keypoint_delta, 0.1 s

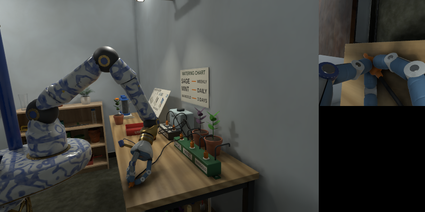R -113 363 582, -27 61 -74, 21 79 58, 7, tips 0 -9 143, 12 4 145, -12 5 145. Base. Camera 384, -1 17 99, 100 5 0

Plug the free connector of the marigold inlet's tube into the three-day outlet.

R501469505502511507501499499t500509495i480493488m521491487 B500500500
